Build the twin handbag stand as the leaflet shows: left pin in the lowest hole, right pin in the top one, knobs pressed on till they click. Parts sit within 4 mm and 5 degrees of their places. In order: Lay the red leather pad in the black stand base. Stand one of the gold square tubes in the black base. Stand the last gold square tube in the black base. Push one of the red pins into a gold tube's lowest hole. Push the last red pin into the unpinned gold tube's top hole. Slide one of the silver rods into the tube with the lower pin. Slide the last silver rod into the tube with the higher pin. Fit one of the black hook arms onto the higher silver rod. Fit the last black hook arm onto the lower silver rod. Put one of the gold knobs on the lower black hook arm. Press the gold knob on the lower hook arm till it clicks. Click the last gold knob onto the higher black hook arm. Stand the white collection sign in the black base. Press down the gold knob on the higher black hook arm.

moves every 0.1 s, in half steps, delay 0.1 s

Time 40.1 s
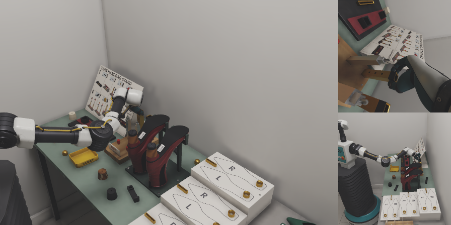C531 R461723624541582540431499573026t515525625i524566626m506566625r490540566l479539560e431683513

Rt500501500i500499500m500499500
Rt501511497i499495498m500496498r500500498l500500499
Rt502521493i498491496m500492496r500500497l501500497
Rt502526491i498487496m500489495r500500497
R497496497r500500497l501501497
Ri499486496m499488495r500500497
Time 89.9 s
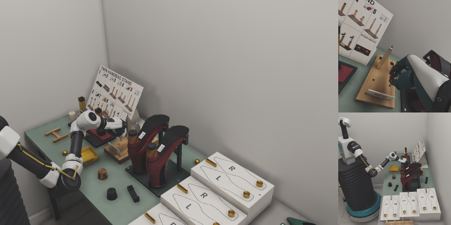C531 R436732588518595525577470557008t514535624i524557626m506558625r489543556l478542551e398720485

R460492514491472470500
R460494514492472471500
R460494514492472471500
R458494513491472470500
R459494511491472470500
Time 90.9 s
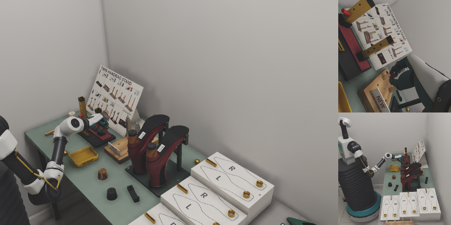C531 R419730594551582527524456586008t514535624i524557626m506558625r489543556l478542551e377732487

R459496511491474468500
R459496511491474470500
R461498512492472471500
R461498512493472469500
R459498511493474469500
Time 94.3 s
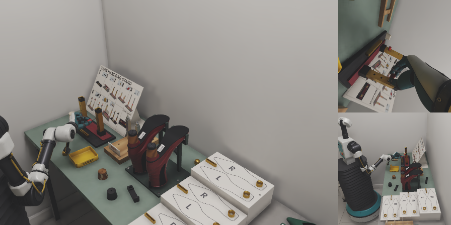C531 R395730612566525571427500568008t515535624i524557626m506557625r489543556l478542551e360736489

hold
hold
Rt502515495m500494497
hold
hold
hold
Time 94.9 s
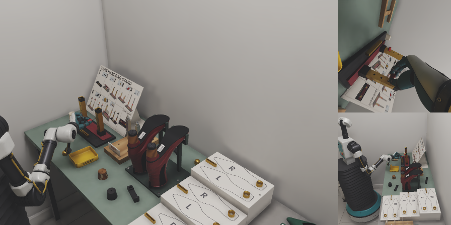C531 R395730612565525572426500567008t515535624i524557626m506557625r489543556l478542551e362736488

R503496503
R506496507497500501500
R512498513
R515498515
R517496518
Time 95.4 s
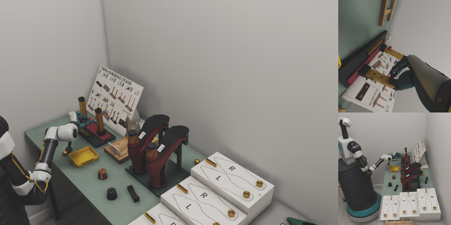C531 R396730613565526572426500567008t515535624i524557626m506557625r489543556l478542551e364736489

R517496516
R517496516
R515496515
R509496510
hold
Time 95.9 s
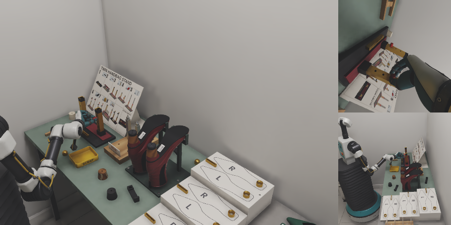C531 R401730617565526572426500567008t515535624i524557626m506557625r489543556l478542551e368734494

hold
hold
R498496499t501508498i499495499m500497499
Rt500499500i500499500m500499500
R500496500t500498500i500502500m500502500
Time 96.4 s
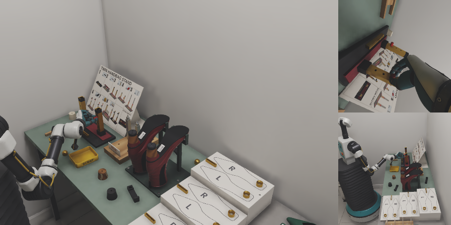C531 R402730618565526572426500567008t515535624i524558626m506558625r489543556l478542551e368734494

Rt500496500i500504500m500504500
Rt500491500i500511499m500511500r500499502l500499501
Rr501496504l501497503
Rt501496500i500506499m500505500r500499505l500499504
Ri500501500r500499503l501499503
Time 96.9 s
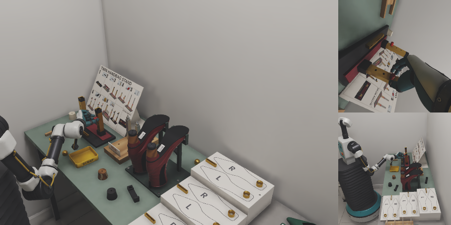C531 R402730618565526572426500567026t514526625i524567625m506567625r490541558l478541552e369734494

Rr500501505l501499505
hold
Rl500500504
Rr500500502
Rl500500501
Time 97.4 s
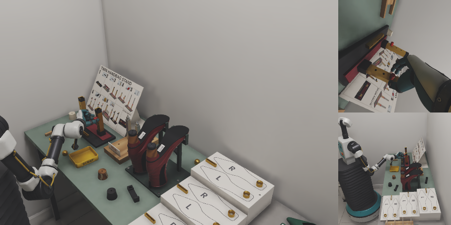C531 R402730618565526572426500567028t515526625i524568625m506568625r490541564l478539559e369734494

Rr500499501
Rr500499501
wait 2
R483496484
R468496472t500495500i500505500m500505500
R459494457
R463490454499500502500
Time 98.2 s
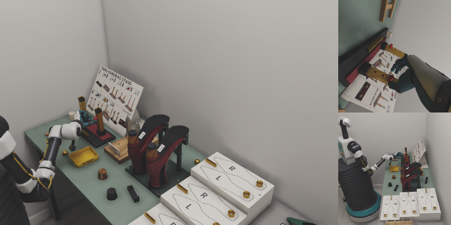C531 R398730615565526572426500567032t515523625i524571625m506570625r490540566l478539560e366735492

R484482455496500505500
R513470462493500508500
R547458470487502510500
R570452477484502513500
R587448488483504515500
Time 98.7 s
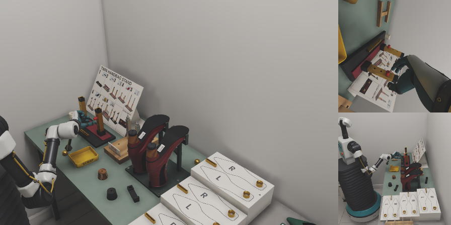C531 R401725605564534569426500568037t515521625i524573625m506573625r490540566l478539560e372734484

R600446500482506517500
R603450512483506515500
R605450517483506515500
R605456519485508515500
R603458518487508516500
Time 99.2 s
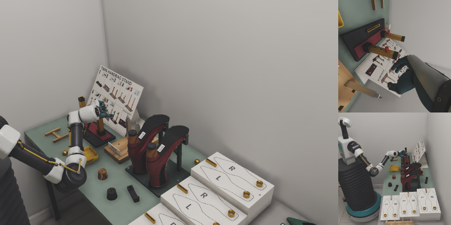C531 R426714607561552560429501570037t515521625i524573625m506573625r490540566l478539560e406714487

R593468515488506514500
R578480510490504513500
R552502504494502508500
R532518502496502505500
R511522500
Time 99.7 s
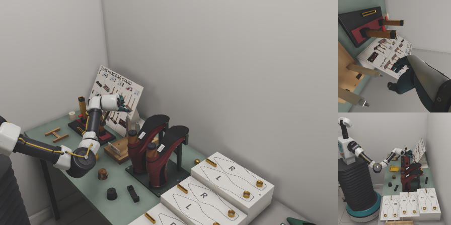C531 R445710610557563553432500573037t515521625i524573625m506573625r490540566l478539560e415701495

R503518499
R499512497
R497508497
R496502498
hold
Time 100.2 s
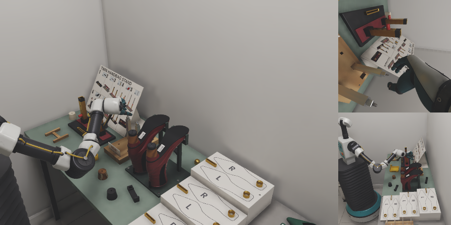C531 R446716610556564552432500574037t515521625i524573625m506573625r490540566l478539560e414703495

hold
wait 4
R496514498
R496534498
R496550498
R497552497t500507500i500495500m500496500
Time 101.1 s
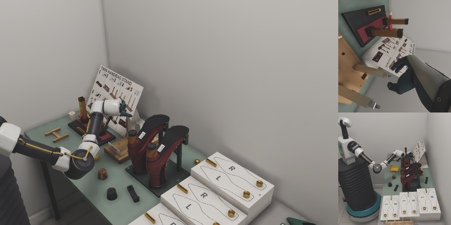C531 R446718610556564552432500573037t515521625i524573625m506573625r490540566l478539560e412704495

R497544497
R496534498t500507500i500494500m500496500
R498518499500500500500t500505500i500494500m500496500
Rt500505500i500494500m500496500
Rt500505500i500494500m500496500
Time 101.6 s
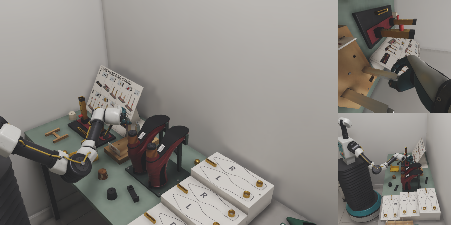C531 R446729610556564552432500573025t515528625i524567626m506568625r490540566l478539560e409708495

Rt500505500i500494500m500496500
Rt500500499i499499499m500496500
Rt500500499i499500499m500495500
Rt500506499i499496499m500499500
Rt501513497i499493499m500498499r500500498l501500499
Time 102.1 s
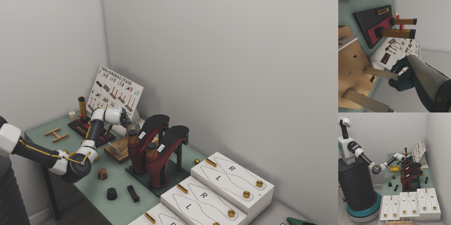C531 R446730610556564552432500573017t515530625i524562625m506562625r490540566l478539560e409708495

Rt501518495i499491498m500496498r500500497l501500497
Rt502519494i499490497m499493497r500500497
Rr500500497l501500497
R497484497i498489497r500500497
R497464497r500500497l501501498
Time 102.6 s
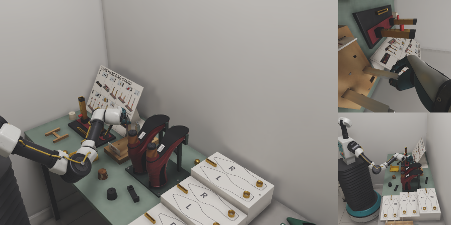C531 R446729610556564552432500573014t515533625i524561626m506562625r490540563l479539557e409708495

R496438500r500500497l500500498
R492420503
R480416511t501517494m500494497r500501497l500500498
R461422527
R441430545501500498500
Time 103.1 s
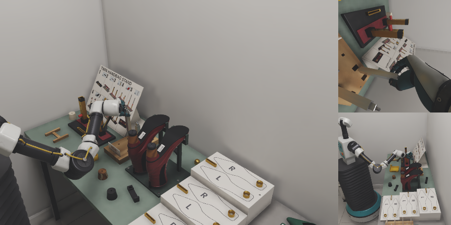C531 R445716611556564552432500573014t515533625i524561626m506562625r490540559l479539553e412704496

R424434558503500499500i498489496r499501499l500501499
R416434563
R411434563
R410438562t502517495r500501499l500501499
R410440562503500499500
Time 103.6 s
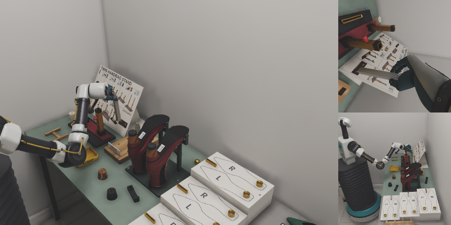C531 R428701625557563553432499573014t514532624i524561626m506562625r490542557l479540552e397709519

R408440562
R405440558
R402440555500500500500
R401442552
R401444550498500499500
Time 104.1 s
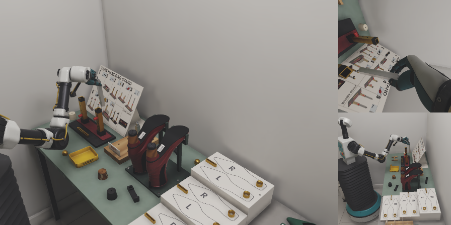C531 R407688638557563553432499573014t514532625i524561626m506562625r490542556l478541551e373705542

R400446548
R406452544
R418462538499500502500
R438480529
R459502520
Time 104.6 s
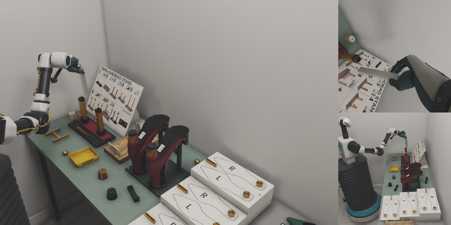C531 R382676651557564552432500573014t514532625i524561626m506562625r490542556l478541551e352694554

R477518510500500500500
R488522504
R494518500
R496512498
R499504497
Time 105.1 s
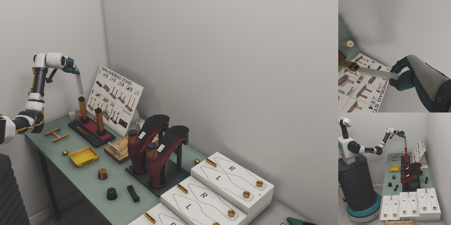C531 R376679654556564552432500574014t514532625i524561626m506562625r490542556l478541551e348694554

hold
Rt503517495r500501500l500501500
hold
hold
hold
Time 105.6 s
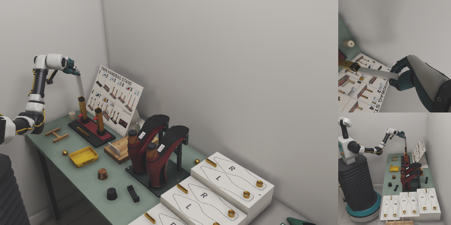C531 R377681654556564552432500574014t515532625i524561626m506562625r490543556l478542551e348695554

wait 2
R497500497499502502500
R497504497500504504500
R497508497501504507500
R498506495501502507500
R500502496
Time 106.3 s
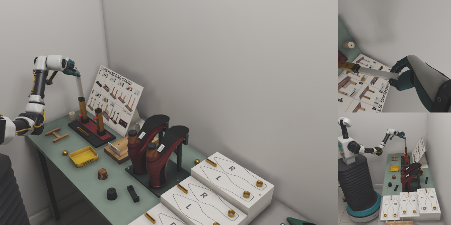C531 R377683654555566551434497575014t515532625i524561626m506562625r490543556l478542551e348696553

Rt503517495i498488496
hold
hold
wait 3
R496500498
R496504498
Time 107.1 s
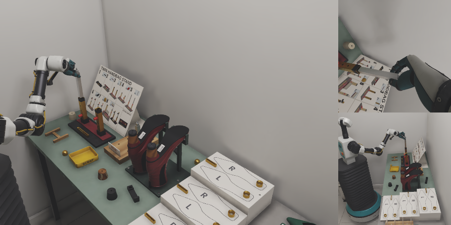C531 R377683654554567551434496575014t515532625i523561626m506562625r490543556l478542551e348697553

R496506498
R497504497
R497502497
hold
hold
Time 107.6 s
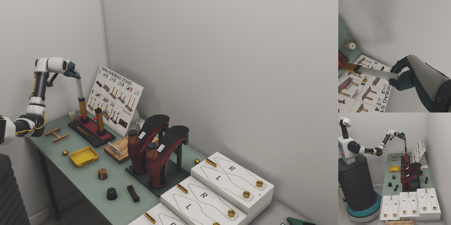C531 R377685654554567551434496575014t515532625i523561626m506562625r490543556l478542551e348698552

R498514499
R498534499
R497550497i498488495m500495498
R497552497
R497556497
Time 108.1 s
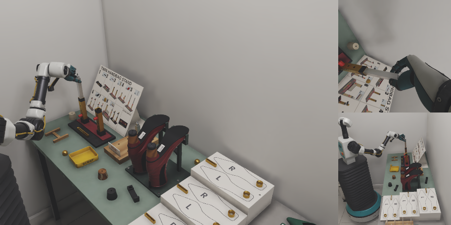C531 R377691654554567551434496575014t515532625i523560626m506562625r490543556l478542551e348701550

R496556498
R498556499
R499554497
R497544497
R497530497
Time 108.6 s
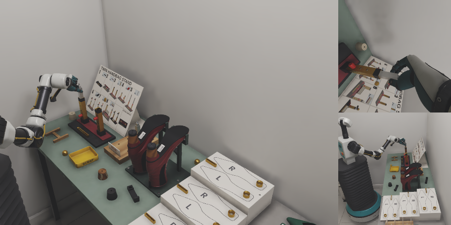C531 R377707654554567551434496575014t515532625i523560625m506562625r490543556l478542551e348708545

R496516498
hold
hold
hold
Rt502510497i499493498m500497499
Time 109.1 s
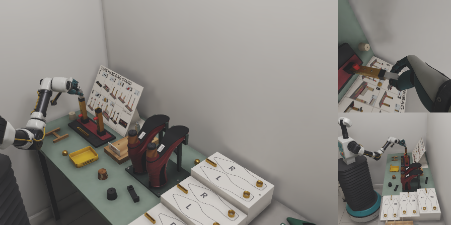C531 R377711654554567551434496575014t515532625i523560625m506562625r490543556l478542551e347709544

Rt500502500i500499500m500499500
R499498497t500498500i500502500m500502500
Rt500497500i500504500m500504500
Rt500492500i500508500m500508500r500499501l500499501
Rt501492499i500508500m500507500r500500503l500500503
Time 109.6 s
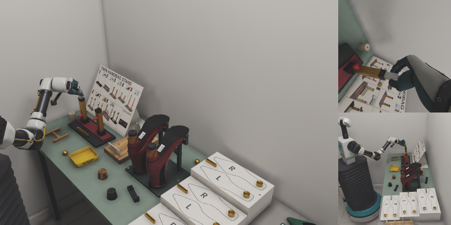C531 R377711654554567551434496575019t514530625i524563626m506564625r490543556l478542551e347710543

Rt501495499i500505500m500503500r500499504l500499504
Rl501498505
Rr500497504
Rt500501500r500498504
Rr500498503l500500502
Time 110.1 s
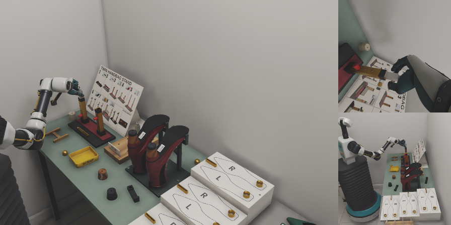C531 R377711654554567551434496575032t515523624i524570626m507570625r490541561l478540557e347710543

Rr500500502
Rr500500502
Rl501500501
hold
Rr500501501
Rl500499501
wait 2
R496476498
R496454498t500497500i500503500m500503500
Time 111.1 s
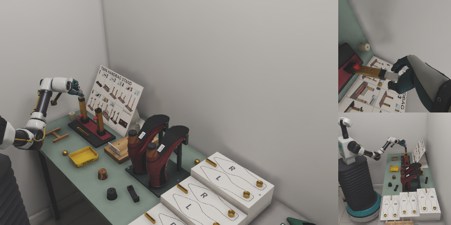C531 R377711654554567551434496575031t515524624i524570626m507570625r490540566l479539560e347710543

R496426498
R499414497502502501500
R503416493507508505500
R510434487509516510500
R521458481513522516500
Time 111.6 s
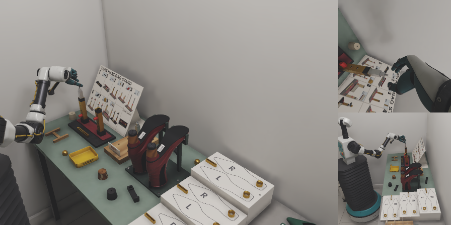C531 R377694653554566551437493577037t515521624i524573626m507573625r490540566l479539560e348704548

R530476475518526520500
R535490473519528521500
R537494472522530520500
R537496472522530520500
R536498471519530521500
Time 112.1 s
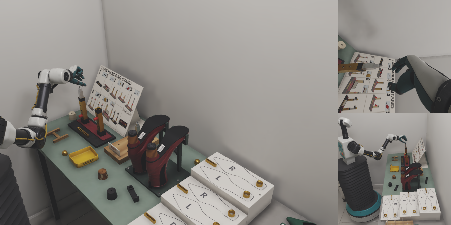C531 R386690647554568549458471586037t515521624i524573626m507573625r490540566l479539560e350708545

R538498470519530521500
R538500470521530522500
R539502468521528522500
R539500468521528522500
R541500469520530519500
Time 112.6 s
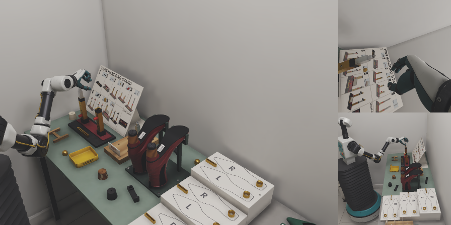C531 R396691641553571548488451586037t515521624i524573626m507573625r490540566l479539560e353715538

R539500468519530521500
R539500468521530522500
R539500468521528522500
R539502468522528520500
R540502467522528520500
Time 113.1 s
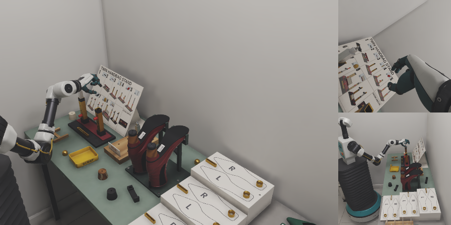C531 R406692633551572547518437576037t515521624i524573626m507573625r490540566l479539560e358719532

R540502467521530522500
R539500468521530522500
R539502468522528520500
R539504468522528520500
R537504468522528520500
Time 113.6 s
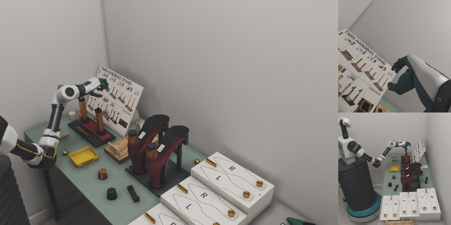C531 R416694626549572548547431555037t515521624i524573626m507573625r490540566l479539560e364722527

R536504469522530520500
R536504469522530520500
R539504468522530520500
R539504468522528520500
R536506469523528518500
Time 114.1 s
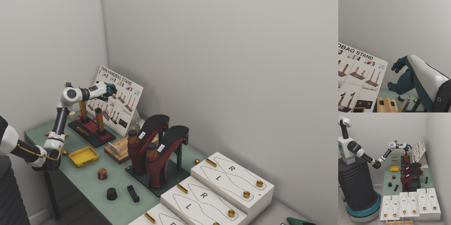C531 R426696619549572550569434528037t515521624i524573626m507573625r490540566l479539560e369723524

R536506469523530518500
R536506469523530518500
R536506469523528518500
R536508471522528520500
R536508469524530521500
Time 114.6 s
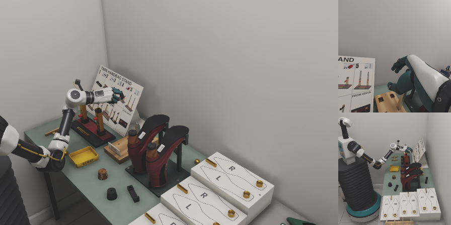C531 R435698613549570552582442501037t515521624i524573626m507573625r490540566l479539560e374722522

R536506469525530519500
R534508471523530518500
R534508471523530518500
R534508471523530518500
R536508469523530518500
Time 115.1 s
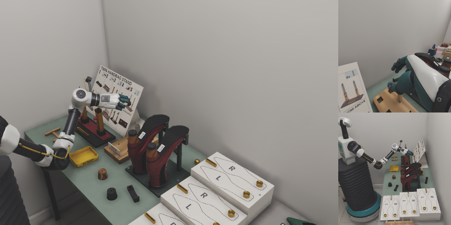C531 R445701605551568553586462466037t515521624i524573626m507573625r490540566l479539560e379720522

R534508471523530518500
R533508472524530516500
R531512472524528516500
R531514472523528518500
R530518475521528517500
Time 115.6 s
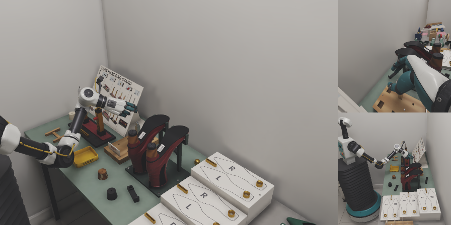C531 R455705599554565553578484440037t515521624i524573626m507573625r490540566l479539560e384717522

R525520480517526516500
R519530486513518512500
R511536489510512508500
R505534493
R499522497
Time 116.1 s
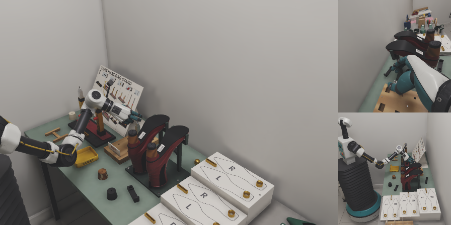C531 R460712595556565552568500427037t515521624i524573626m507573625r490540566l479539560e387715522

R496512498
R496508498
hold
hold
hold
